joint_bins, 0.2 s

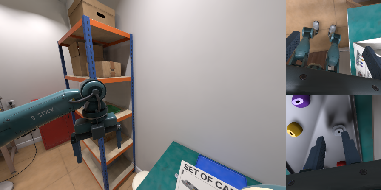R joints 58 113 -127 68 144 -41 -7, -9 -725 51, 0 0 -100, -93 -36 0, 29. L joints 98 4 -72 84 -83 109 -98, 415 -43 372, 0 0 -100, 0 -100 0, 110. Torso joints 453. Base. Camera 112 -43 631, 86 -45 -24, -47 -88 0

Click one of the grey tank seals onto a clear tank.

156 126 106 117 122 125 126 68 128 128 128 128 128 128 128 255 128 128 128 128
